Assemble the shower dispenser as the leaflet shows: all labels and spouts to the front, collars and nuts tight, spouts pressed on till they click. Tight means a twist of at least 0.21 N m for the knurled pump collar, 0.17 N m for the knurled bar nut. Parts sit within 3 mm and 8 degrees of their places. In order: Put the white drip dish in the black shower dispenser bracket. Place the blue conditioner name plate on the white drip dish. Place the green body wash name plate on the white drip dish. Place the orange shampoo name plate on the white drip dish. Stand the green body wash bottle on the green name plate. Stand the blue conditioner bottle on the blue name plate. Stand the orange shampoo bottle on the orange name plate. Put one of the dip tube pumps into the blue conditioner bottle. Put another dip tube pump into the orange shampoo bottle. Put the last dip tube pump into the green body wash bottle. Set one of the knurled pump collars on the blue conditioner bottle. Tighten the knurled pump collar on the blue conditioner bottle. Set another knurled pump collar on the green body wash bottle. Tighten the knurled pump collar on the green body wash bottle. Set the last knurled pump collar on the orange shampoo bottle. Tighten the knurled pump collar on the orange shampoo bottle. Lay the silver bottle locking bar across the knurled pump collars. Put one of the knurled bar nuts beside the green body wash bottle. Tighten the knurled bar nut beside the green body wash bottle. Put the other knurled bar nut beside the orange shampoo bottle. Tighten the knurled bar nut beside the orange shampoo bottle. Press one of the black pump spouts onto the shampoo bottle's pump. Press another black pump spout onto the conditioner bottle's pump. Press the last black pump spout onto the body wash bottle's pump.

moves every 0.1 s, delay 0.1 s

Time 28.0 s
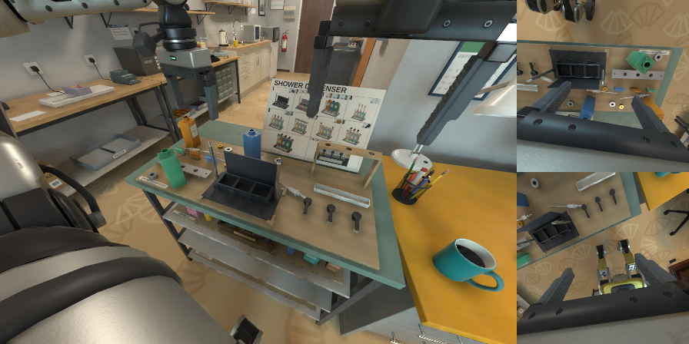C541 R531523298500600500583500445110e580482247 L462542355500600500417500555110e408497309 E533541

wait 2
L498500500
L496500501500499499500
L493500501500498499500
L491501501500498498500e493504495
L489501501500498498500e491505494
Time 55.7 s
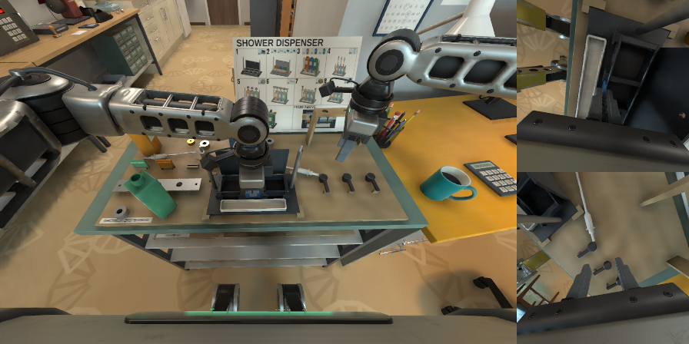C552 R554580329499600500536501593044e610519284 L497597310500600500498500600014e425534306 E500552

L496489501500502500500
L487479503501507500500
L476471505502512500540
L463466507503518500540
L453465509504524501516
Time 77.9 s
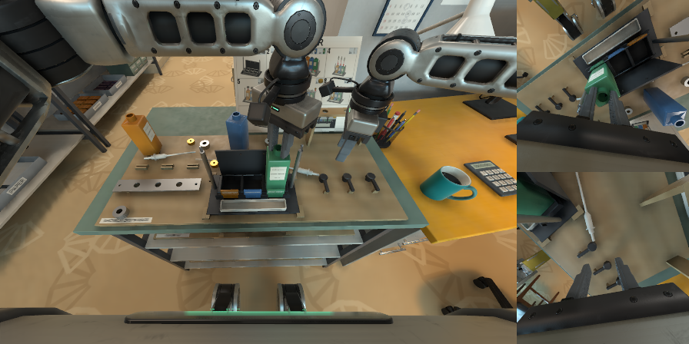C552 R554580329499600500536501593044e610519284 L512568318501600501428500570023e440512308 E500552

L500508500
hold
L500501500
hold
hold
L500500500500500500515
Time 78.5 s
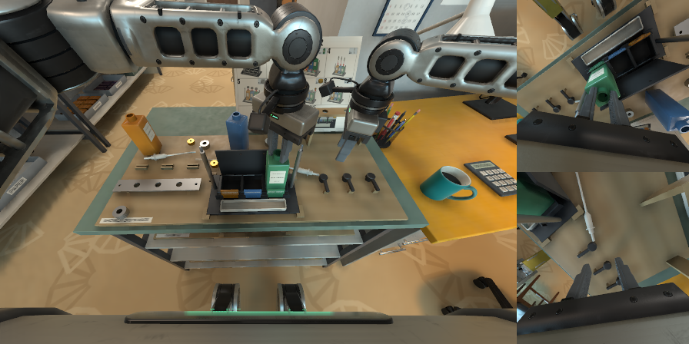C552 R554580329499600500536501593044e610519284 L512571318501600501428500570023e440514308 E500552

R499499500 L499499500
R492497503501501500500 L498495500
R483494507501502501500 L495489501
R470491512502503502500 L485482504
R458487517503504503500e474492522 L474477508500500499506
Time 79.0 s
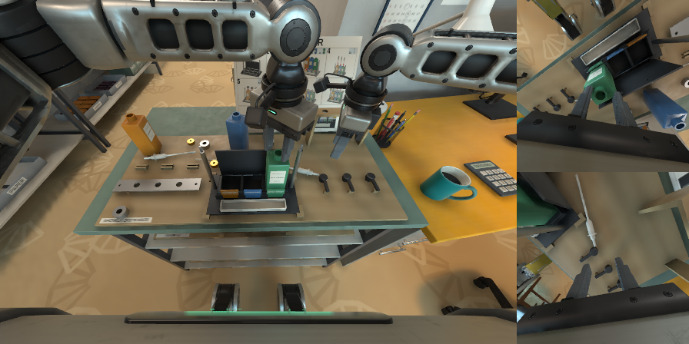C552 R547578332498600501539500592044e606518288 L509567319501600501428500570038e437512307 E500552

R450485520503505505500e468490524 L460479513
R447483521504507506500 L449485517500500500500
R446484521504508507500 L444492520e455499486
R446484522505509508500 L442497522e457501484
R447485522505510508500 L442499523
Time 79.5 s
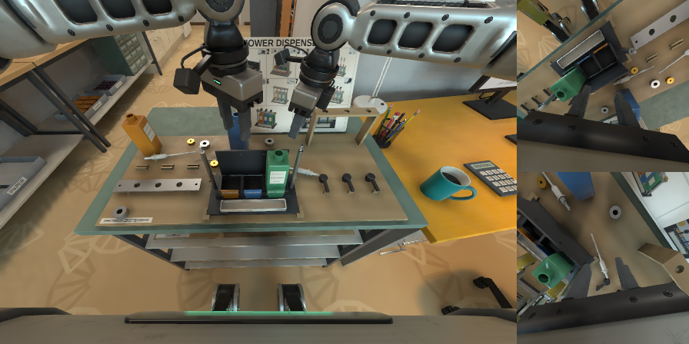C552 R519569343488599509551498586044e587515300 L483560328502600501428501570044e415511301 E500552

R447485522504509508500 L442500523500499501500
R446488522503507507500 L441500523
R448491522503504505500e453498511 L441500523
R455497520502502502500e453499508 L442499523
R465502517e459502505 L442499523
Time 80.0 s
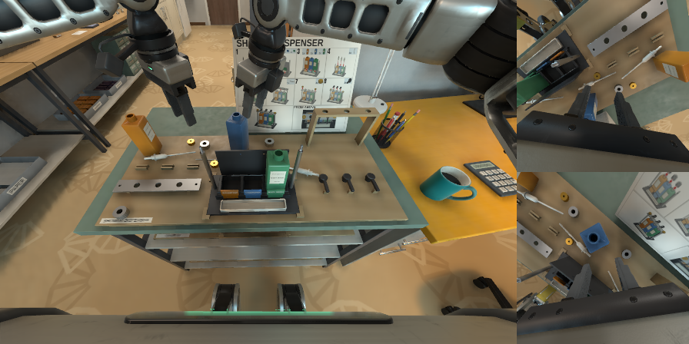C552 R492564355480597516560500580044e564514307 L452560340501600501428500569044e398514292 E500552

R478507511 L442500523500499501500
R490508506 L442501522e488501489
R497505503 L443501523
L445503523
R500500500 L452510520
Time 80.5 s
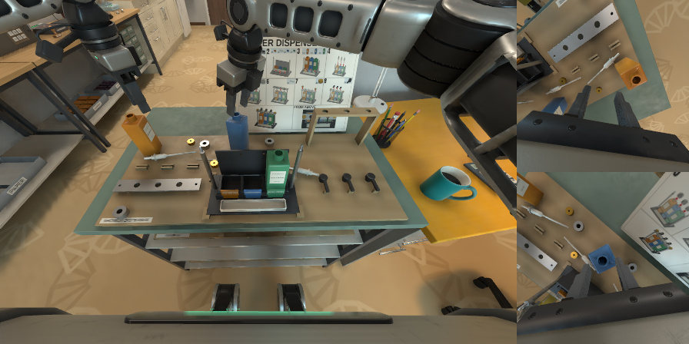C552 R486566358480597516560499580044e556516308 L421560353501600501427500569044e392516287 E500552

L463516516
L478515511
L491512505
L498507502
L500503501500499500500
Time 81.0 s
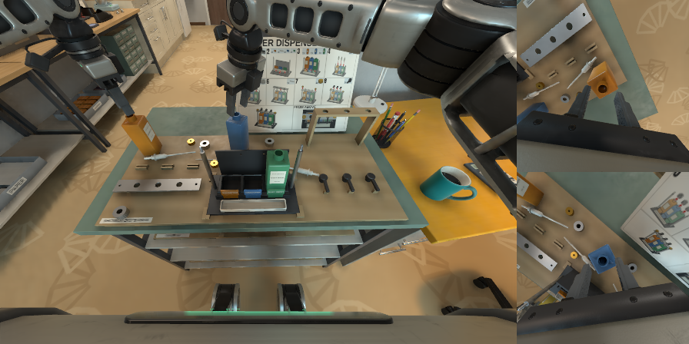C552 R486566358480597516560499580044e556516308 L410566357501600501427500569044e392519288 E500552

L500500500
hold
R500501500
R498508501
R497515502499501501500
R497516502
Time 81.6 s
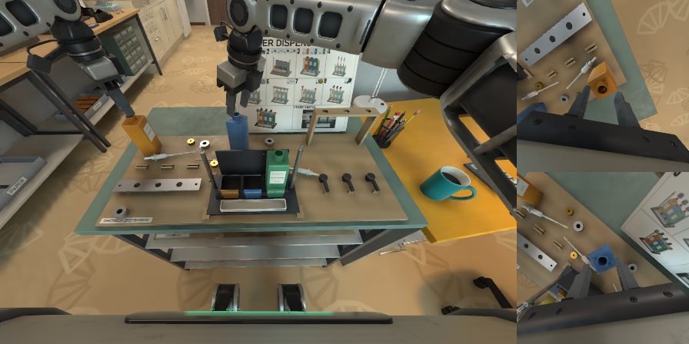C552 R485569358480597516560499580044e555517308 L410567358501600501427500568044e392519288 E500552

R498511502500500500500
R499506501
R499501501500500500468
hold
hold
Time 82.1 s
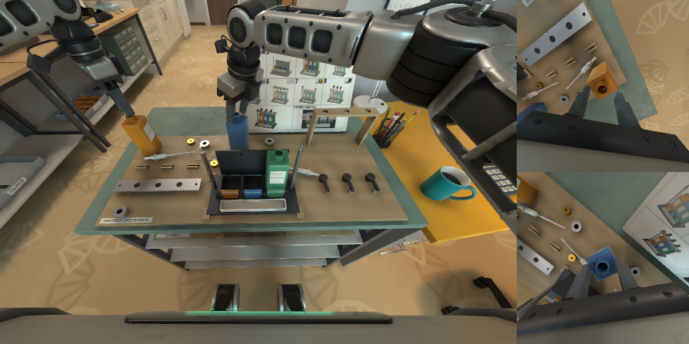C552 R485573359479597515561500580022e554519308 L410567358501600501427500568044e392519288 E500552

hold
hold
R500495499500499500500
R501489498500497499500
R503480493500489498500
R505473488500479496500
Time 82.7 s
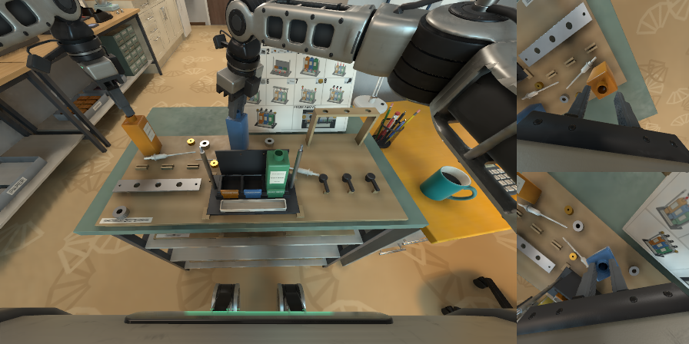C552 R485568358480597514555499584022e555517308 L410567358501600501427500568044e392519288 E500552

R507468482500469495500e505483497
R508466478499462494500e504482496
R509466475499458495500e504484497
R510466475498457496500e503486497
R510466474498457497500e501487497
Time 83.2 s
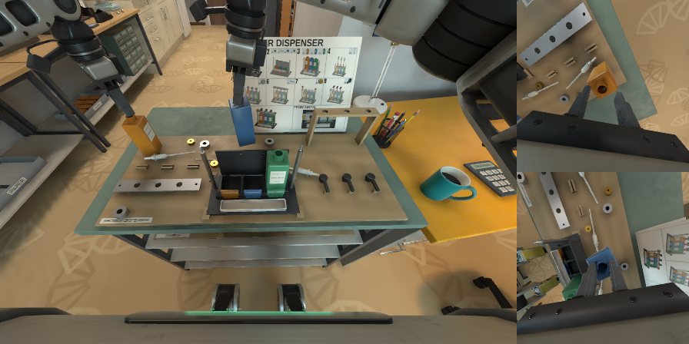C552 R489552347483599502497498600022e557510307 L410567358501600501427500568044e392519288 E500552

R509468474497457498500e499489497
R508475471497457500500e502492498
R508482468496457501500e505496499
R507489465496457503500e507501500
R506496465495458504500e508498499
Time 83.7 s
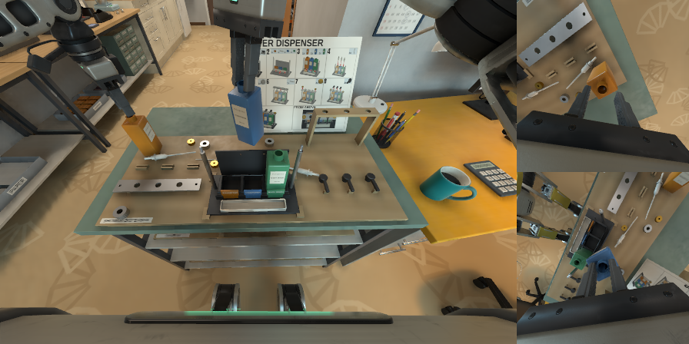C552 R494538330490598483422502562022e560506305 L410567358501600501427500568044e392519288 E500552

R506509468496465504500e512502500
R506520474497474503500e513511502
R505534483497485502500e512520504
R503542490498493501500e511523504
R502542495e509521503
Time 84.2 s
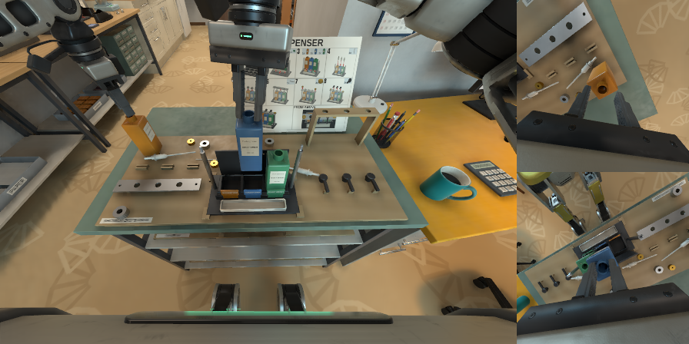C552 R496551318494597475403500525022e566512306 L410567358501600501427500568044e392519288 E500552

R501535498
R501524500
R500514500
R500507500
hold
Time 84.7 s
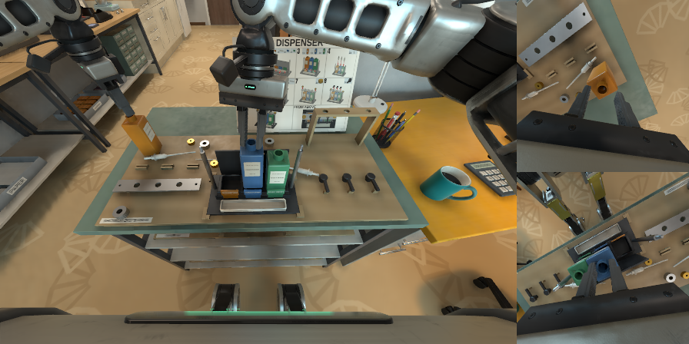C552 R497563317494597475403500525022e568518307 L410567358501600501427500568044e392519288 E500552

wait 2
R500500500
R499502500501499500500
R499506499
R500509499
R500512500
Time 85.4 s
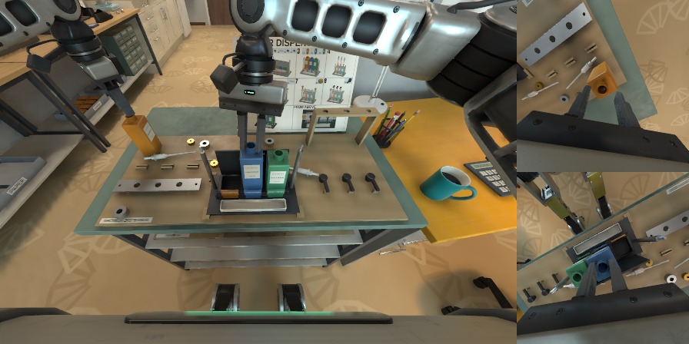C552 R497565317494597475403500524022e568519307 L410567358501600501427500568044e392519288 E500552

R500514501
R500512500
R500507500
R500503500
hold
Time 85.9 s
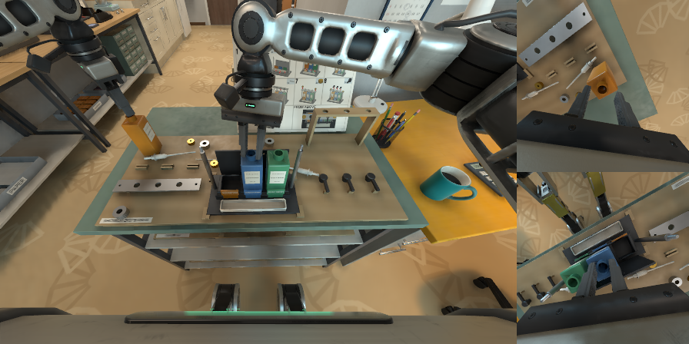C552 R496570317494597475403500524022e568522307 L410567358501600501427500568044e392519288 E500552

hold
R500500500
R500500500500500500515
hold
R500498500 L500501500
R500495502500501500500 L500507499
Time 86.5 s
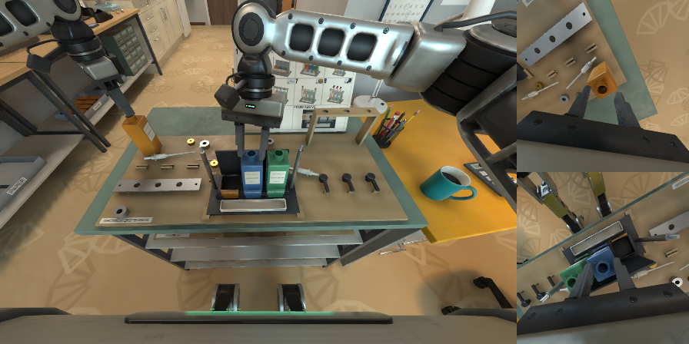C552 R497570317494597475403500524037e568522307 L410567358501600501427500568044e392519288 E500552

R499490505500503501500 L501514499500500501500
R496484512500510502500 L500515499
R493480519499519502500e498488499 L500511499
R489479527496529504500 L500506500e499499498
R487483532494536505500 L500502500500500500468
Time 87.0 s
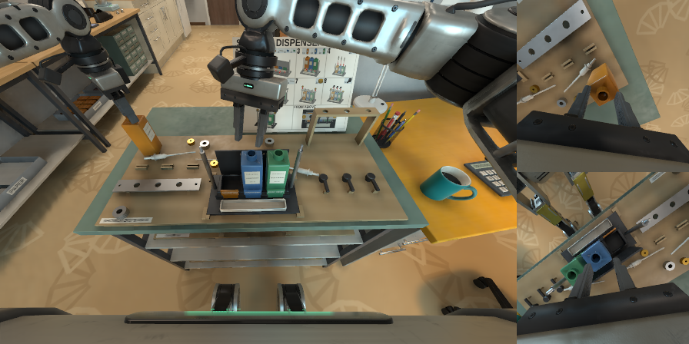C552 R494562325484596476413497549037e567518307 L410573357500600500427500568044e392521287 E500552

R490497532493539506500
R494514528491539506482
R498532523489539507500
R500545519487538507500e519530497
R501552515485536507500e517532496
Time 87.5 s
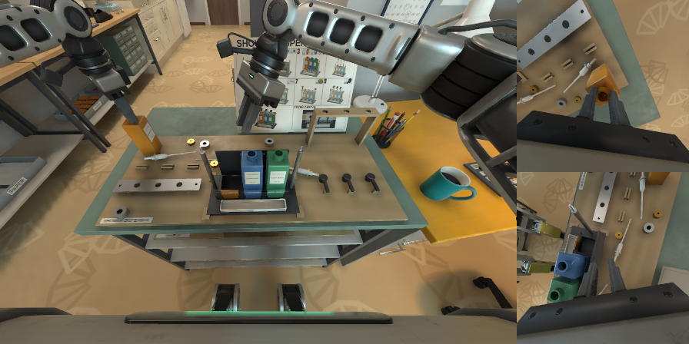C552 R491572339457588480466505594019e572528307 L410573357500600500427500568023e392521287 E500552

R501553513484534507500e515533494 L500499500
R499549511486529506500 L501495500
R497541508488522505500 L504488499
R496528504493513504500 L511476497
R496516501497506502500 L519466496
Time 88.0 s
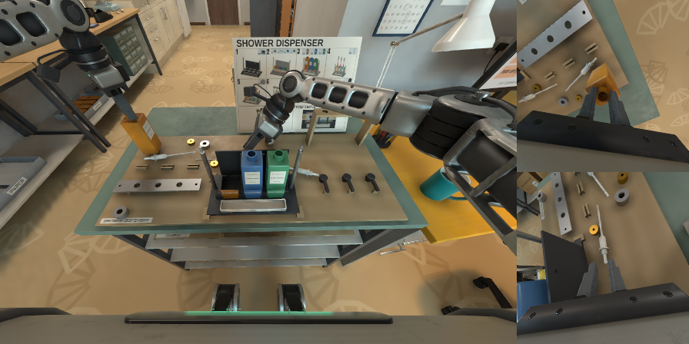C552 R490595344440579484510526596019e576543304 L412568356500600500427500568023e392519287 E500552

R497506500 L529458494
R499502500500501500500 L536454492
L539452491e514477506
L540453491e517474506
L540453491500502500500
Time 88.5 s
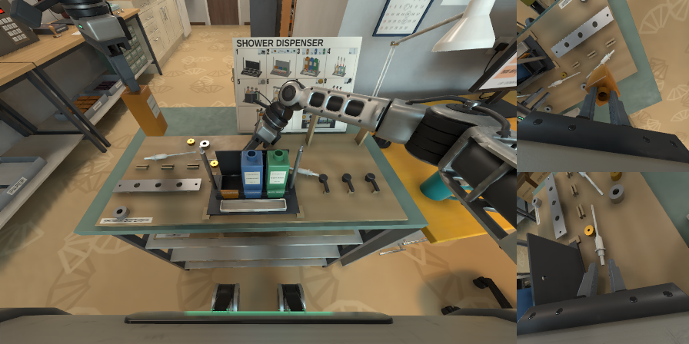C552 R489597344439578485512527595019e575544304 L428546353500600501427499568023e397511290 E500552

L539453490500506500500e522470505
L538453487500515500500e523463500
L537453484500525500500e524459494
L537453482500535500500e526461492
L536453480500541500500e528463490
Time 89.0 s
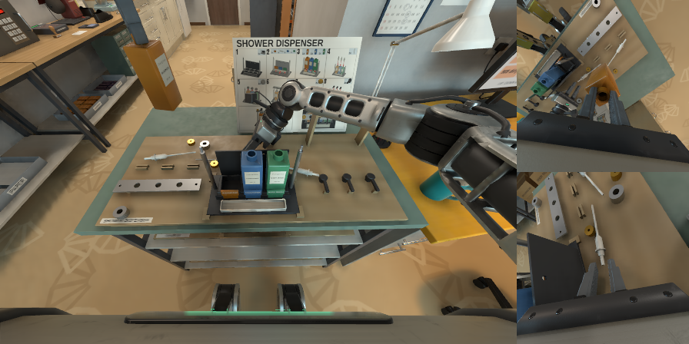C552 R489597344439578485512527595019e575544304 L451519345500600501455499589023e411489290 E500552

L536454479500544500500e530465489
L535454479500544500500e533468488
L535454480500543500500e536474491
L535458480500542500500e538475489
L531473481500537500500e528481489
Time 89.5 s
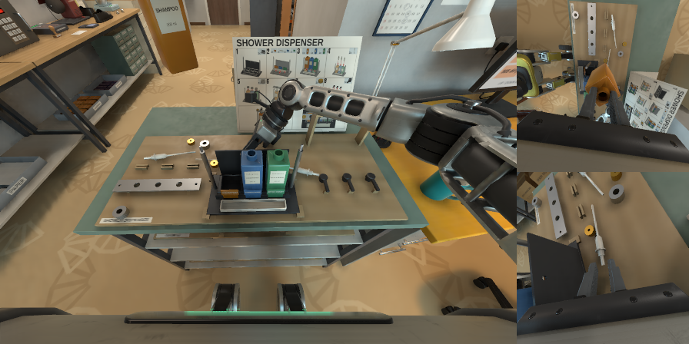C552 R489596344439578485512527595019e575544304 L469495334500600500532500595023e429473284 E500552

L525493483500530500500e511491494
L516520486500520500500e489502499
L509543488500511500500e475508502
L505556489500505500500e471513503
L505559489499504500500e475514505
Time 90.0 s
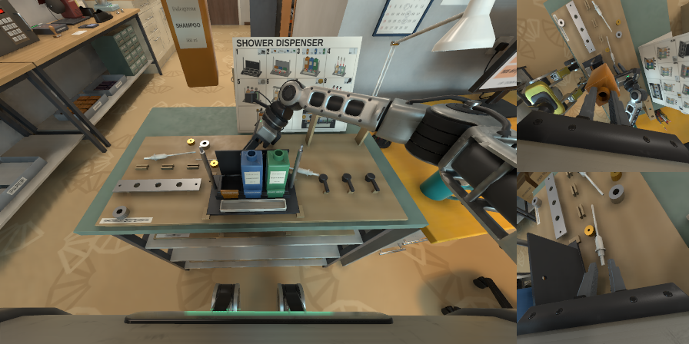C552 R489597344439578485512527595019e575544304 L478507326499600501562499579023e424474283 E500552

L505560489499504500500e480516507
L505561489500504500500e482520511
L505561489500503500500e486521512
L505559489500503499500e491518511
L505557490499504500500e495516511
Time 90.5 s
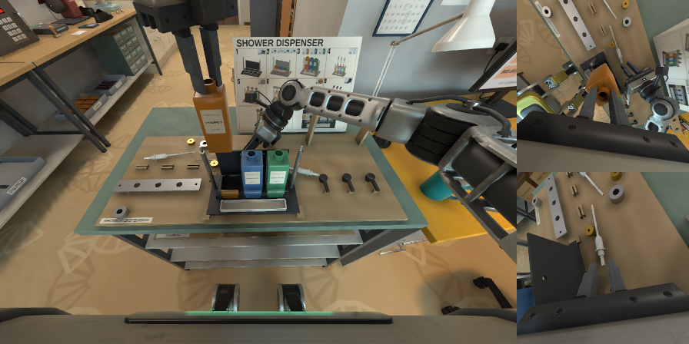C552 R489597344439578485512527595019e575544304 L480537321499600501566500575023e417482287 E500552

L504553491499503500500e498516511
L502546494500502500500e500515510
L501536497e500512508
L500524499
L500515499
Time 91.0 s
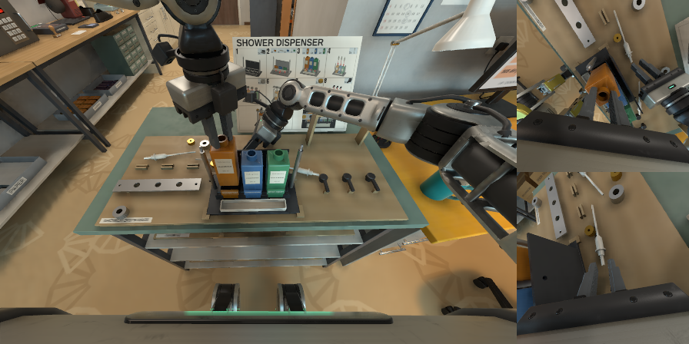C552 R489596344439578485512527596019e575544304 L482562317500600501569500572023e416490293 E500552

L500507500
hold
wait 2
L500501500
L500502500500501500500
L500505499
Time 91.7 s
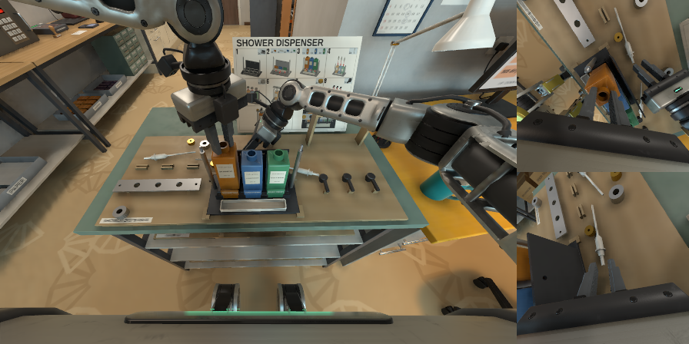C552 R489596344439578485512527595019e575544304 L482564318500600501570500572023e416491294 E500552

L500508499
L500513500
L500515500
L500512500
L500507500
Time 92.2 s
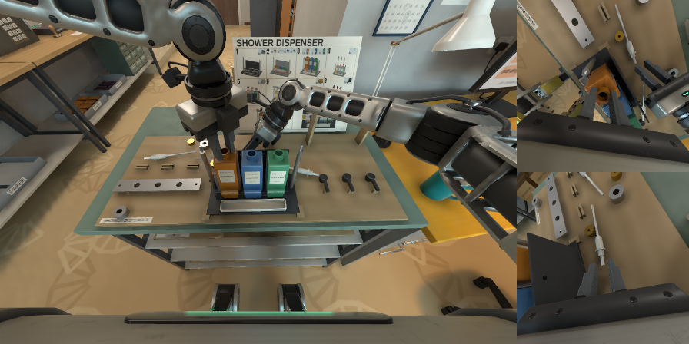C552 R489596344439578485512527595019e575544304 L482569317500600500570500571023e416494295 E500552

hold
L500501500
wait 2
L500501500500500500515
R499501500 L500499500
R496504499 L499494499e500494497
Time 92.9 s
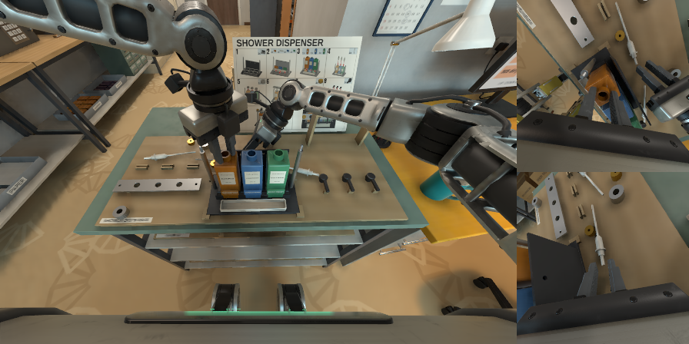C552 R489596344439578485512527596019e575544304 L482571317500600500570500571038e416495296 E500552

R494508498 L497488498
R493510497500499499500 L490481495500498498500
R492511497 L481476493501493496500
R493508498 L468477498501484490500
R496505498 L458481507501476485500e443512461
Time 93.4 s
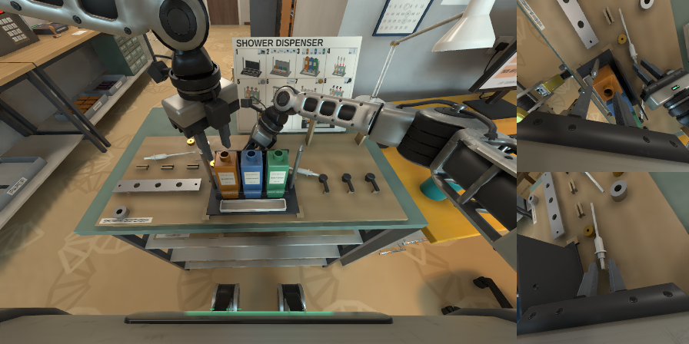C552 R486601343440579485511527596019e572546304 L477564316503600501567497574038e410492291 E500552

R498503500 L451487516499470480500e441523455
R499501500499500500480 L448490521497466478482e446531453
L447491524494465476500e455536455
R500500500500500500500 L447492524492466476500e467533460
R500500500 L449499523491471478500
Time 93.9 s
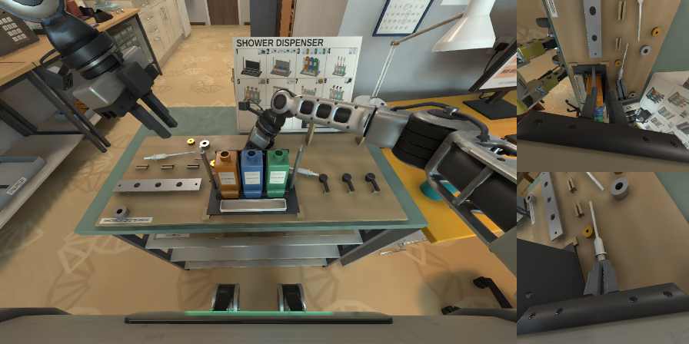C552 R485602343440579484511528595005e571547304 L452556324536593508514486598020e382504268 E500552

L452507522492476481500
R500500500 L456522520494485488500
R500499500 L461536518497492494500
R500495500 L464545516
R501488500 L465549515
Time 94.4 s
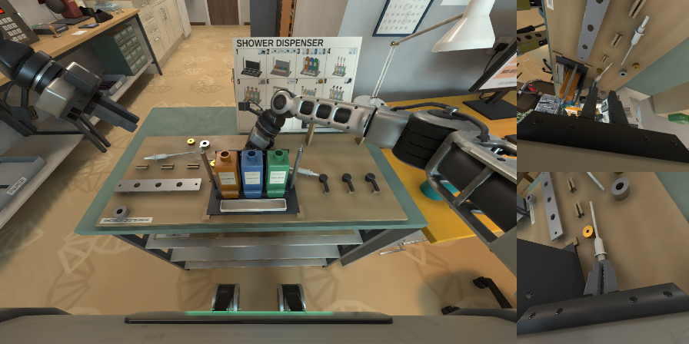C552 R485602343440579485511527595005e571546304 L426566336558580515475500597020e374519259 E500552

R501474501e504485503 L466550515
R502462501501500500500e508477503 L467550515
R503452500506497498500e509470503 L473546513
R504447497512494496500e510466502 L480540511
R504446493521489493500e511459500 L490528507
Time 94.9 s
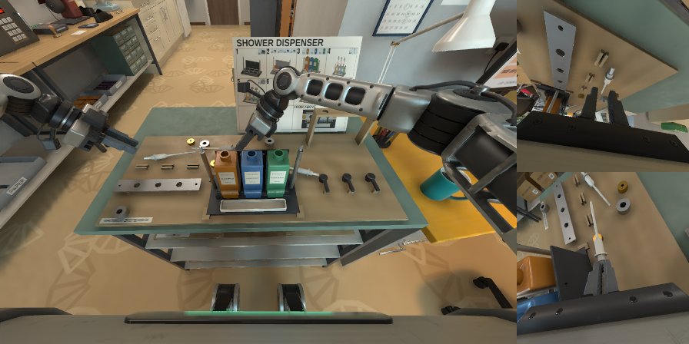C552 R486583343442581488509521597005e576534305 L410591343558580515475500597020e378525268 E500552

R504448490529484490500e509454498 L498517504e502512505
R504449488532480486500
R505449488532479483500 L500502500
R505448487531479480500
R505448487530479477500e487448489
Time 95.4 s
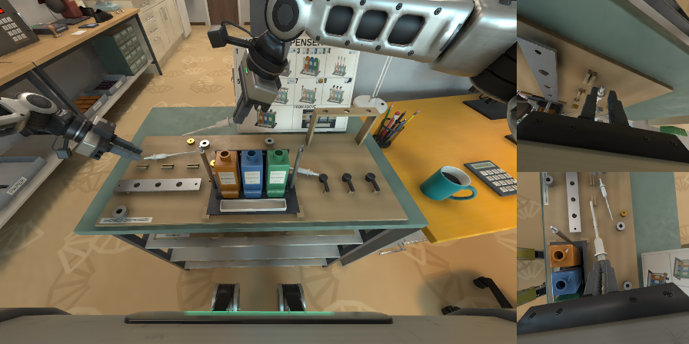C552 R489555337462590519476470592005e577509303 L408598345557580515475500597020e378528269 E500552

R505447487528479474500e482447486
R505447487526479472500e479451483
R506448486523479470500e476455480
R506452485520480468500e475459478
R508466481518482466500e476465478
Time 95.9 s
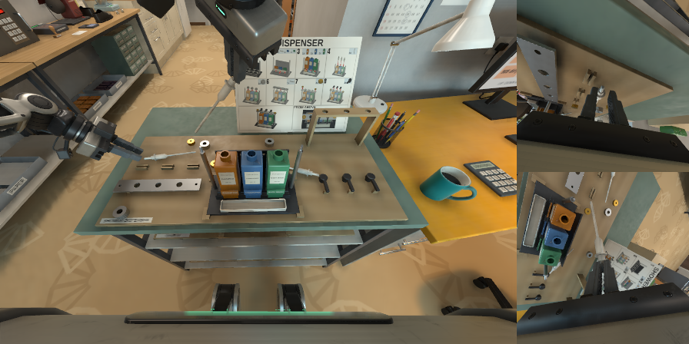C552 R492528330493584553426460554005e566483293 L408598345557581515475500597020e378528269 E500552

R507484483513487473500
R504496491506494486500
hold
hold
R500501500
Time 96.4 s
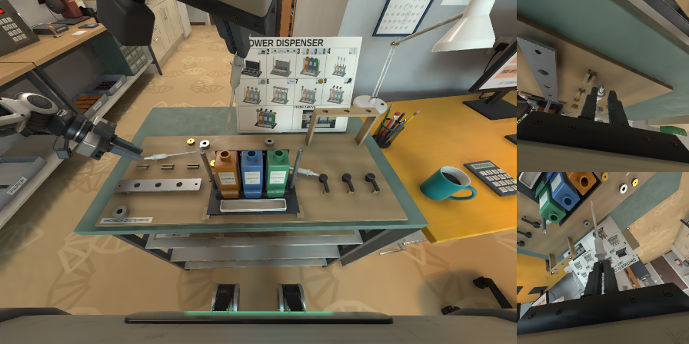C552 R494521325509575566409479536005e561477289 L408598345557581515475500597020e378528269 E500552

R500501499501501500500
R501502498501503498500
R502505495501505494500e487501502
R503509491502510490500
R504512488503513486500
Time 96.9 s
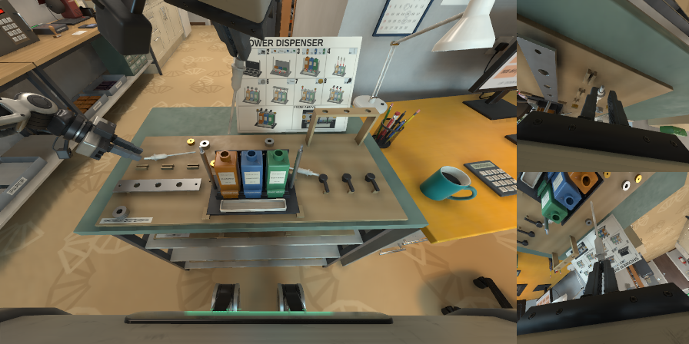C552 R494523323517573566410484541005e555477289 L408598345557581515475500597020e378528269 E500552

R504513487503513486500e465493490
R505512488502512488500e470495490
R504510492501508492500
R501507497500504496500
R500504499
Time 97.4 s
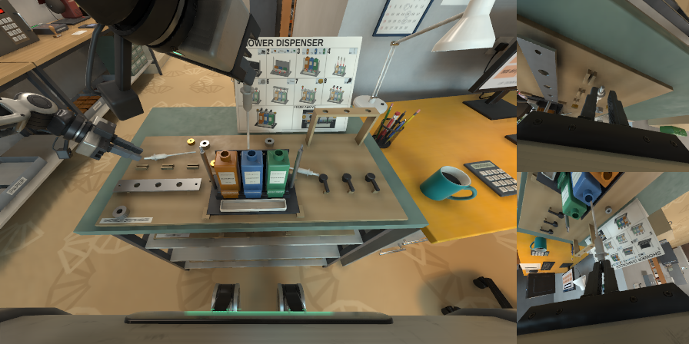C552 R496529318544564563418499558005e542476286 L408598345557581515475500597020e378528269 E500552

hold
hold
hold
R500501501e499497497
R501502501501500499500e498496496
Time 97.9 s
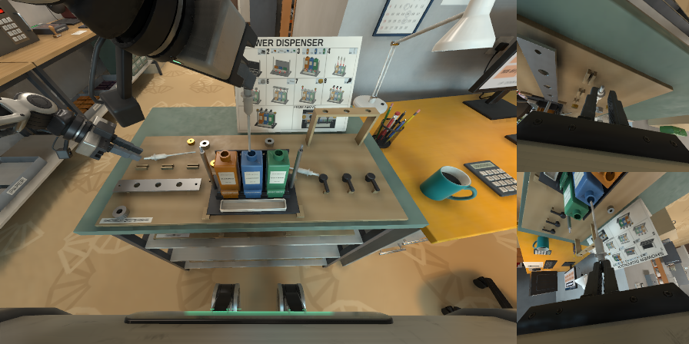C552 R496529318544564562419500558005e542476286 L408598345557581515475500597020e378528269 E500552

R501505501e497498497
R501508501500500499500
R501514501
R500520500
R500528500
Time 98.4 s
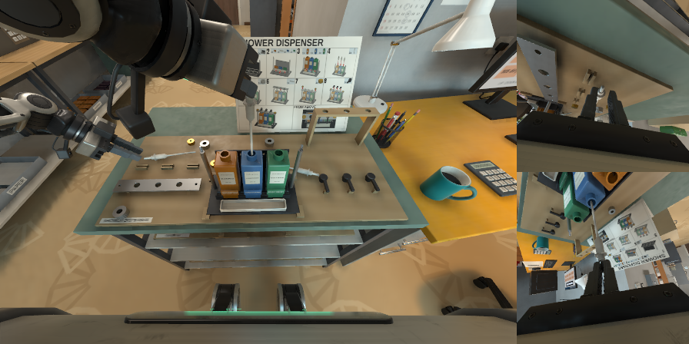C552 R497534318545563563419501558005e541476286 L408598345557581515475500597020e378528269 E500552

R500533501
R500534500
R500532500
R500527500e490510505
R500522500
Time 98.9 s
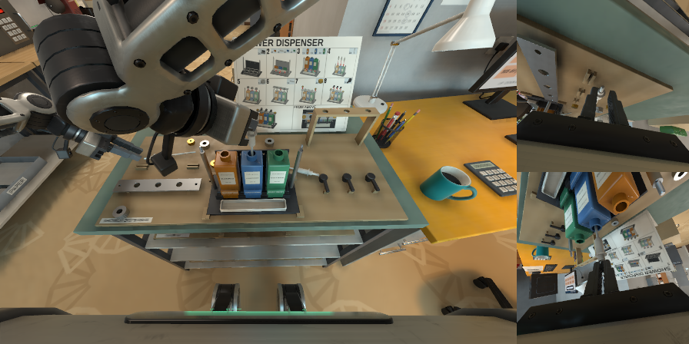C552 R497552318545563563419501558005e535484291 L408598345557581515475500597020e378528269 E500552

R500519500
R500519500
R500518500
R500516500
R500511500
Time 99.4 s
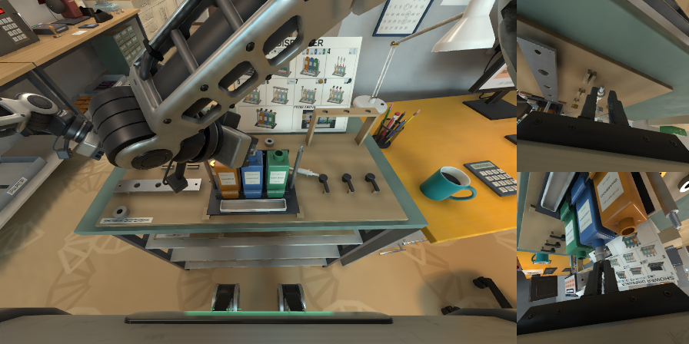C552 R497562318545563563419500558005e532489293 L408598345557581515475500597020e378528269 E500552

R500506500
R500502500
hold
hold
R500501500500500500510
R500500500
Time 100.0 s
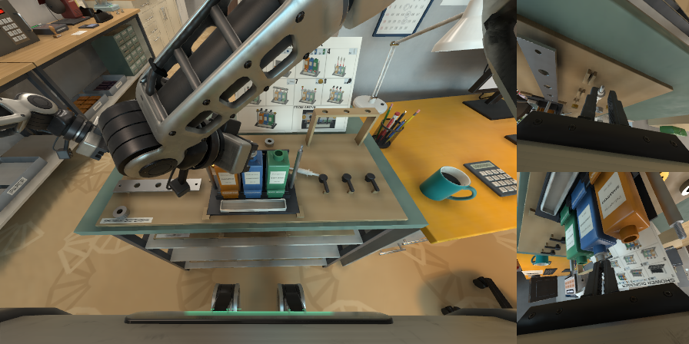C552 R497563318545563563419500558006e532490294 L408598345557581515475500597020e378528269 E500552

R498496498 L500499499504500501500
R497491494500500502500 L500499499507500502500
R499485491500503508500 L499499498509500502500
R504479490500507516500 L500499498509500502500
R514474493499512526500e549482500
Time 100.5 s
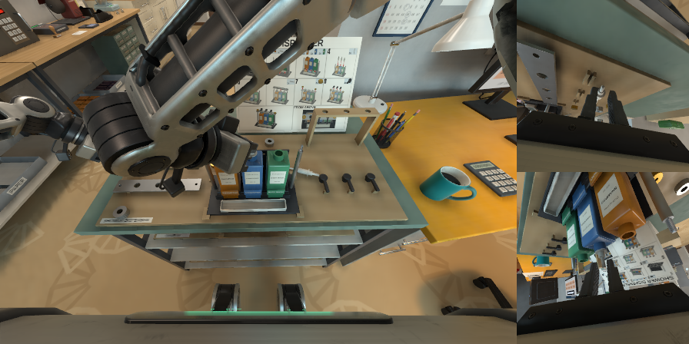C552 R496559316542567562421494561015e537486293 L408598344555580523475489596020e376528263 E500552

R524473497498517534510e571485500
R534481505495521538500e587498501
R540492512493524539500e594514498
R545504519490526537500e595529492
R548514523487526534500e589540484
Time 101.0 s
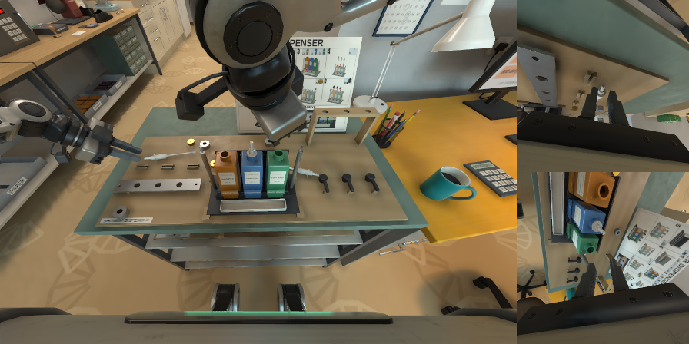C552 R512550317511588546464460584025e582488292 L408597344555580526475486596020e375528263 E500552

R546524522486524530500
R540533517487521525500
R533544512488517519500
R528553508489515515500
R525557506489513513500e523534485
